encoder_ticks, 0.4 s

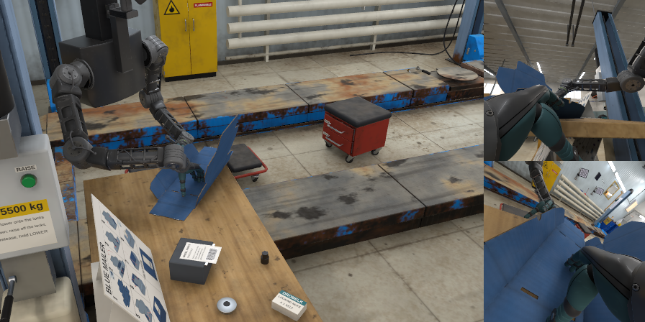R joints 46 31 -48 79 86 -79 -74, 548 -121 836, 7 3 -100, -23 97 2, 96, tips 16 -9 123, 21 106 124, 3 101 125, -12 107 122. L joints -29 13 -15 107 125 -44 -90, 327 9 817, 22 -91 -36, -63 15 -76, 96, tips 15 12 123, 21 -103 125, 4 -104 126, -12 -104 122. Torso joints 335. Base. Camera 1614 -1296 1879, -49 71 -51, 82 57 1
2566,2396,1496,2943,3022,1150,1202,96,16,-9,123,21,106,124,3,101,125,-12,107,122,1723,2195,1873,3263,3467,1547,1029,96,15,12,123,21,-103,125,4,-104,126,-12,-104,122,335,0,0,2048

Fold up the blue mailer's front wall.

2563,2396,1481,2943,3000,1152,1212,95,16,-8,124,21,105,124,5,99,128,-12,107,122,1821,2290,1813,3337,3307,1703,1227,96,15,12,123,21,-106,124,4,-107,125,-13,-109,122,335,0,0,2048
